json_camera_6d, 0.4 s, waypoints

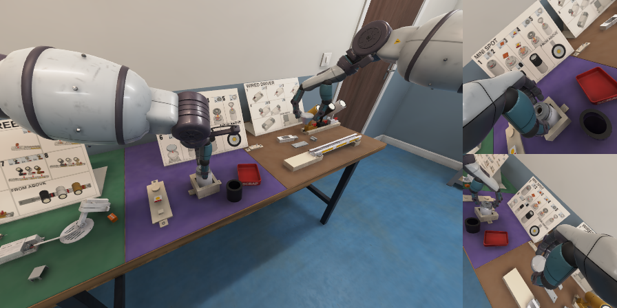R 284 -147 623, 0 83 55, -82 -32 48, 41, tips 22 27 153, 33 89 154, 9 89 154. L -96 45 577, -2 84 55, 23 53 -81, 53, tips 22 -21 153, 34 -95 155, 9 -95 155. Base. Camera 1260, 0 -83 -56
{"right": {"position": [0.284, -0.147, 0.623], "rotation": [-0.579, 0.455, -0.677, -0.816, -0.318, 0.483], "gripper": 0.041, "thumb": [0.022, 0.027, 0.153], "index": [0.033, 0.089, 0.154], "middle": [0.009, 0.089, 0.154]}, "left": {"position": [-0.096, 0.045, 0.577], "rotation": [0.973, -0.113, 0.203, 0.232, 0.535, -0.813], "gripper": 0.053, "thumb": [0.022, -0.021, 0.153], "index": [0.034, -0.095, 0.155], "middle": [0.009, -0.095, 0.155]}, "base": [0.000, 0.000, 0.000]}

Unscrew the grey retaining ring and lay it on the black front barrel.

{"right": {"position": [0.284, -0.146, 0.623], "rotation": [-0.578, 0.449, -0.682, -0.816, -0.317, 0.483], "gripper": 0.027, "thumb": [0.022, 0.037, 0.152], "index": [0.033, 0.083, 0.153], "middle": [0.009, 0.084, 0.152]}, "left": {"position": [-0.097, 0.044, 0.578], "rotation": [0.907, 0.231, -0.351, -0.420, 0.507, -0.752], "gripper": 0.053, "thumb": [0.022, -0.021, 0.153], "index": [0.034, -0.095, 0.155], "middle": [0.009, -0.094, 0.154]}, "base": [-0.001, 0.000, 0.000]}
